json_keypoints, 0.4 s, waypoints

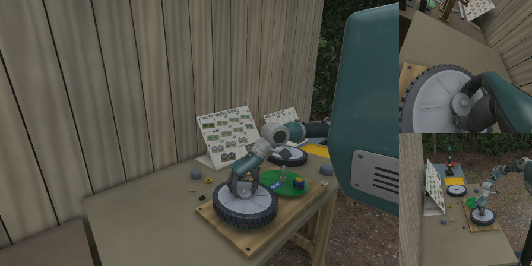R 403 -81 99, 1 0 -100, 49 87 1, 43, tips 16 16 125, 24 75 126, 6 74 126, -10 43 56, -22 42 51. Base. Camera 24 367 501, 77 -56 -31, -60 -80 -5
{"arm": {"points": [401.9, -81.0, 218.8, 387.8, -108.5, 98.6, 419.1, -53.4, 99.0], "thumb": [15.9, 16.1, 124.7], "index": [23.9, 75.0, 125.9], "middle": [5.9, 73.9, 125.8], "ring": [-9.9, 43.2, 55.9], "little": [-21.7, 41.6, 50.9]}, "base": [0.0, 0.0, 0.000]}

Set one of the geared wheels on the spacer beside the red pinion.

{"arm": {"points": [402.6, -82.5, 224.6, 383.1, -117.5, 104.5, 424.0, -48.0, 104.7], "thumb": [15.9, 6.0, 123.7], "index": [23.9, 85.6, 124.9], "middle": [5.9, 86.4, 124.8], "ring": [-9.9, 41.7, 59.4], "little": [-21.7, 41.1, 53.4]}, "base": [-0.1, -0.1, 0.000]}
